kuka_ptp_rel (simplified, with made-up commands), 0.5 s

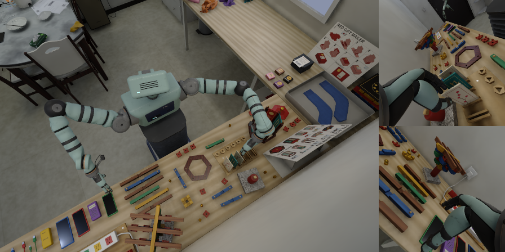R joints 48 147 -74 137 -63 12 171, 315 -459 954, 0 0 -100, 100 0 0, 81, tips 13 -10 103, 18 89 104, 3 90 105. L joints 73 76 -52 79 147 -88 -32, 558 317 973, 1 -1 -100, -27 96 -1, 20, tips 13 -24 104, 17 -56 105, 4 -56 105. Torso joints 195. Base. Camera 737 -109 2052, -40 19 -90, 50 86 -4

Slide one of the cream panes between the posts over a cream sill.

R: PTP_REL {A1 0.60, A2 0.28, A3 -0.26, A4 0.11, A5 0.15, A6 0.39, A7 -0.41}
L: PTP_REL {A1 4.24, A2 -5.95, A3 -3.17, A4 -6.50, A5 5.88, A6 -10.62, A7 -7.85}
L: GRIP(19.2)
SET_torso({t1 -1.0})
